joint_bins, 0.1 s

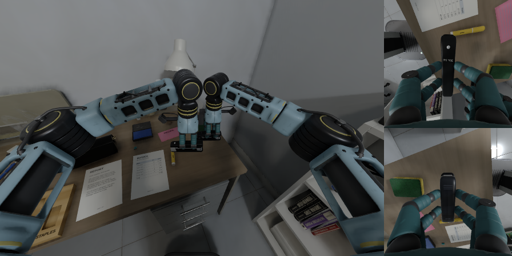R joints 89 18 -82 68 86 -97 -133, 558 -82 132, 0 -1 -100, -100 -5 0, 21, tips 19 -19 130, 19 19 130, -19 19 131, -19 -19 130. L joints 91 17 -79 89 91 -102 -108, 462 13 173, 0 0 -100, 100 0 0, 18, tips 19 17 130, 19 -17 130, -19 -17 130, -19 17 130. Torso joints 581. Base. Head 0 42. Camera 138 0 538, 74 0 -67, 0 -100 0

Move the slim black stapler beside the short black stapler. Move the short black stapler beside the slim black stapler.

122 129 126 128 124 134 127 15 128 128 128 128 128 128 128 128 128 128 128 128 128 128 128 128 128 128 128 8 128 128 128 128 128 128 128 128 128 128 128 128 128 128 128 128 128 128
